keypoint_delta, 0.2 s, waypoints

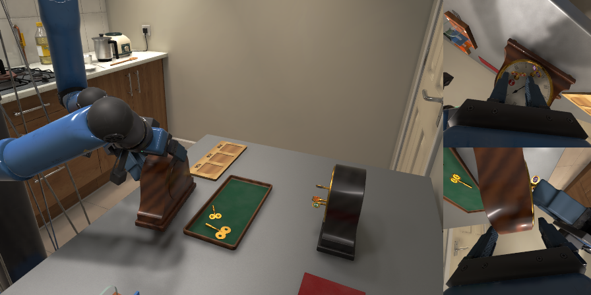R -135 339 673, 23 65 73, -95 0 30, 86. L -188 393 669, 60 64 -48, 25 42 87, 37. Base. Camera 493, 0 44 90, 100 0 0

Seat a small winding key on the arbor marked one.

R500499500 L491500503 B500500500
